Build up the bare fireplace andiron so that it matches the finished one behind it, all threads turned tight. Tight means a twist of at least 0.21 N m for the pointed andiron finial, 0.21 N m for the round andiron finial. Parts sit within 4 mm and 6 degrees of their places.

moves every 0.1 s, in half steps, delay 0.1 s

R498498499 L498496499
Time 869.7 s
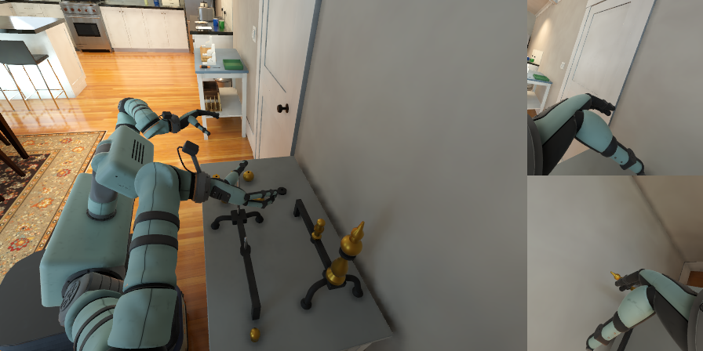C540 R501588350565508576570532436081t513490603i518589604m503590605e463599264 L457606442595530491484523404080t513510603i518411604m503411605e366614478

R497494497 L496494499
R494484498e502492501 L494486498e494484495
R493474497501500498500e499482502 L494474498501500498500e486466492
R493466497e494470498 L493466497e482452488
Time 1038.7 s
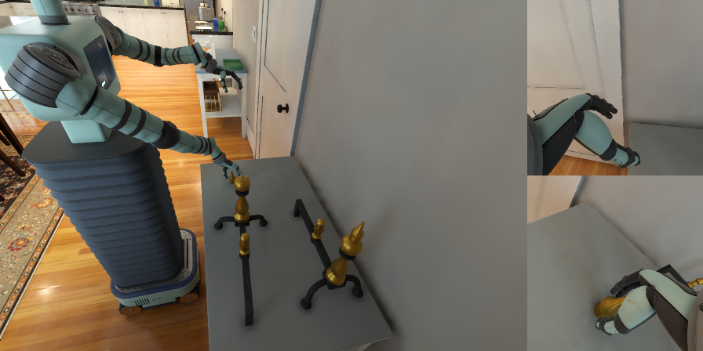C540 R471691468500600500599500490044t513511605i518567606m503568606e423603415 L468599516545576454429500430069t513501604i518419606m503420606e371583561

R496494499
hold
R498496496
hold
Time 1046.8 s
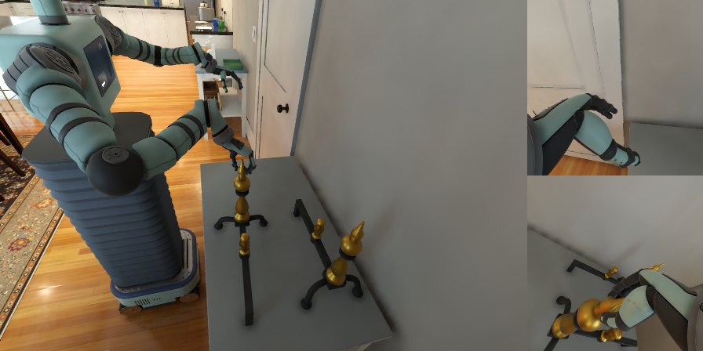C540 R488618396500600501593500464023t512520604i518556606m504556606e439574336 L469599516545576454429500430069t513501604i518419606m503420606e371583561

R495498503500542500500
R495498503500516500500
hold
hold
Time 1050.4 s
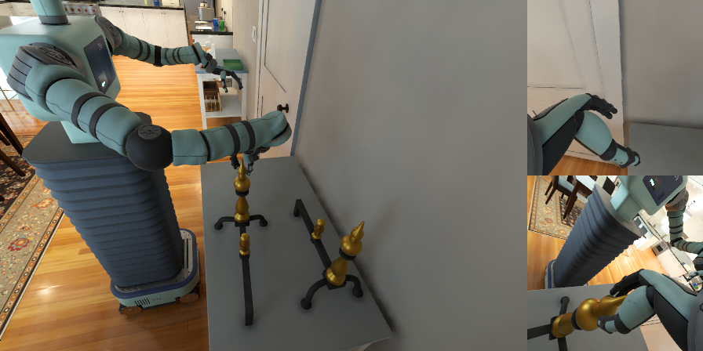C540 R488618396500600500422500562039t512514604i518565606m503565605e447569346 L469600516545576454429500430069t513501604i518419606m503420606e371583561

Rt500505500i500494499m500496500
R497498497500502500500
Ri500494500m500496500
R497498500500502500500t500504500i500496500m500496500
R497496500500504500500i500496500m500496500
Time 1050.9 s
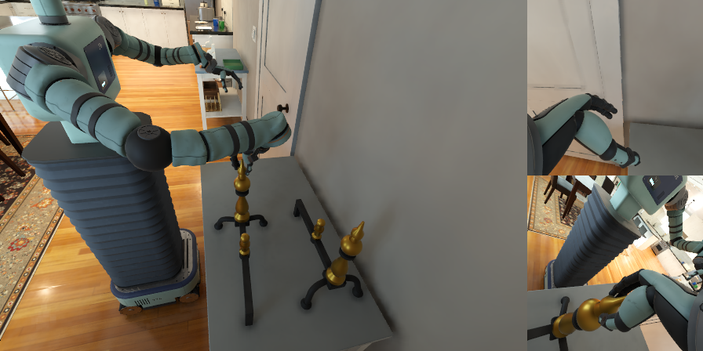C540 R488618395500600500422500563029t513518604i518559605m503561605e447569346 L468599516545576454429500430069t513501604i518419606m503420606e371583561

R497496500500506500500t500499500i499500500m500496500
R497498500500512500500i500501500m500496500
R497498500501522498500m500495500
R498498499501542498500t501503500i500498500m500499500
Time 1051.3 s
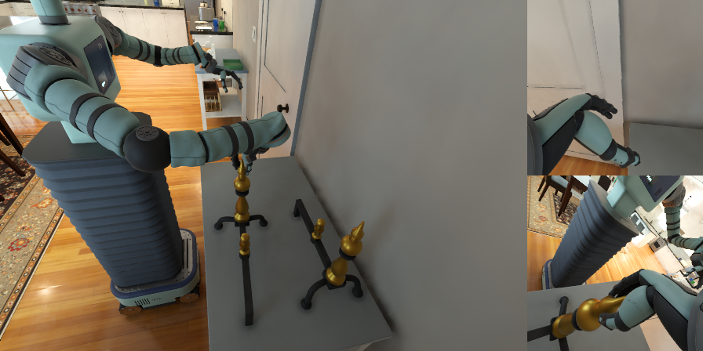C540 R488618395500600500426500567027t512518604i518559605m503557605e446569345 L468599516545576454429500430069t513501604i518419606m503420606e371583561

R498496499500562500500t501509499i500494499m500499499
R497498497500580500500t501513497i499492498m500498498
R497498497500594500500t502515496i499491497m500496498
R496498499501600498500t503515496i499490497m500495498
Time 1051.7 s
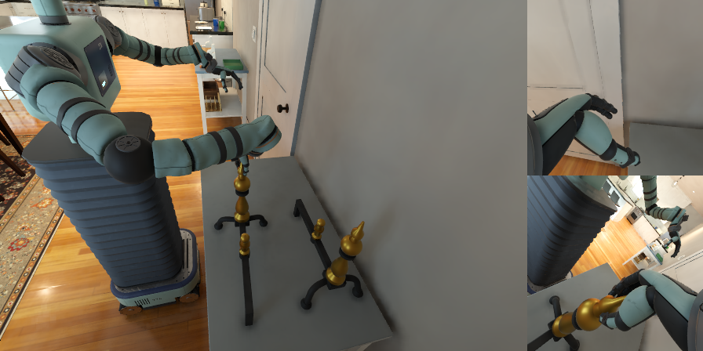C540 R488618396500600499462501593024t512520604i518557605m503556605e439570335 L469599516545576454429500430069t513501604i518419606m503420606e371583561

R497496500501602498500
R497496500501602498500
R497498500501600498500
R496498502503600500500
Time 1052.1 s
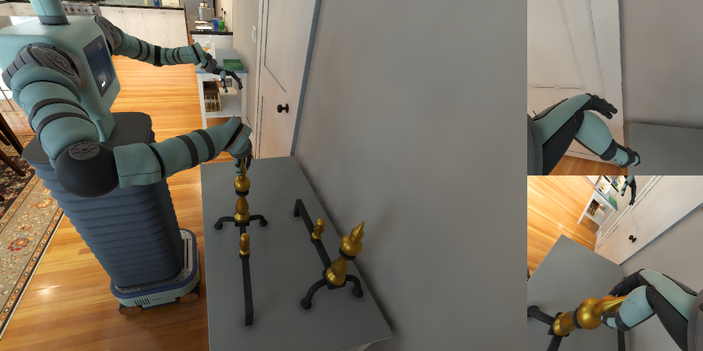C540 R488618395500600499545501589023t512521604i518557605m503556605e428564322 L468599516545576454429500430069t513501604i518419606m503420606e371583561

R496498502502600501500
R497496503500600500500
R497496503500602497500
R499496502500602497500
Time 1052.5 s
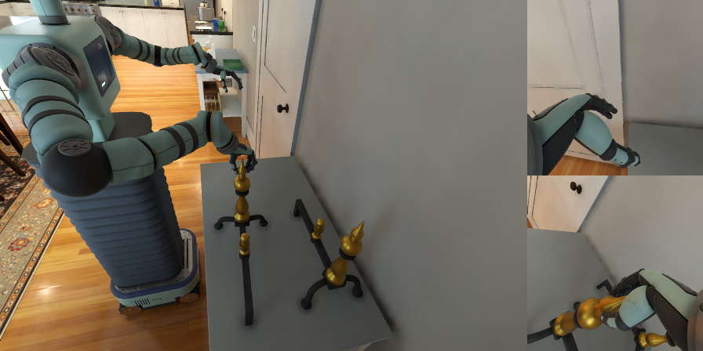C540 R488619395499600500594501534023t512521604i518557605m503556604e430566324 L469599516545576454429500430069t513501604i518419606m503420606e371583561

R499496502498602499500
R497496503498602499500
R499496502498594499500
R499496502498558499500
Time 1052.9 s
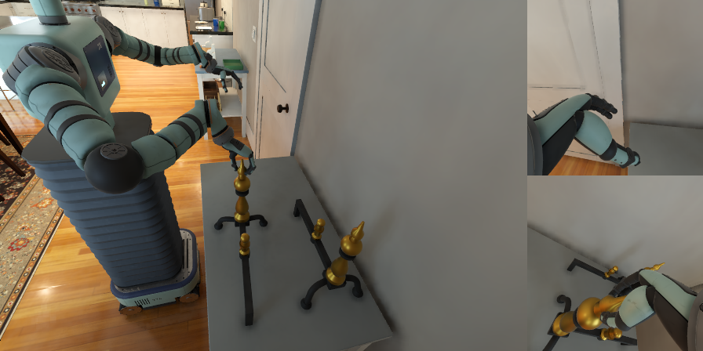C540 R488619395499600501591501460023t512521604i518557605m503556604e439572336 L469599516545576454429500430069t513501604i518419606m503420606e371583561

hold
hold
R499496502498500499500
hold
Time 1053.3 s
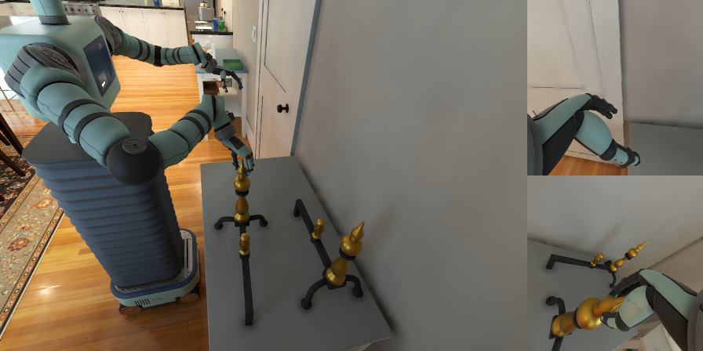C540 R488619395500600501584500445023t511521604i517557605m503556604e441572338 L468599516545576454429500430069t513501604i518419606m503420606e371583561

Rt503512497i500491498m501496499
Rt502510498i500493498m501497499
Rt501503500i500497500m500499500
R497496500500498500500t500499500i500501500m499500500
R497496500500492500500t500499500m500501500
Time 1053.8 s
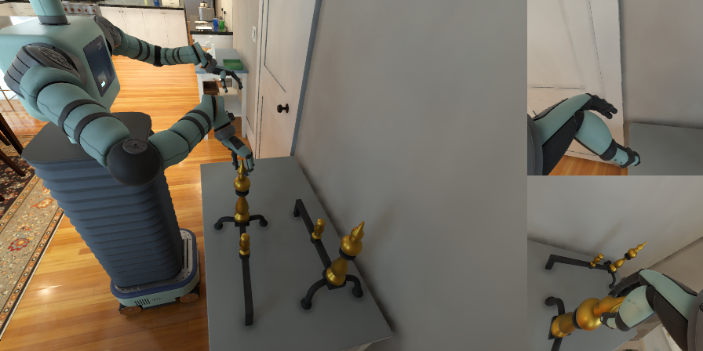C540 R488618395500600500584500445025t511520604i518558605m503557605e441572339 L468599516545576454429500430069t513501604i518419606m503420606e371583561

R497496500500484500500t500498500i500502500m500502500
R497496500500466500500t500498500i500502500m500503500
R497498497500444500500t500496500i500505500m500506500
R497498497500422500500t501496500
